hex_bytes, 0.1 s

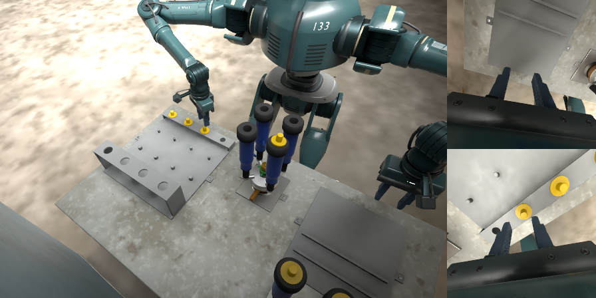R -114 714 742, -1 100 0, -51 -1 86, 37. L 376 587 309, -1 100 -1, -86 0 51, 40. Base. Camera 1537, -4 77 64, 100 5 0

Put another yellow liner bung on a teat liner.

7FD801823800800800AB3800800800800800800A31800800800
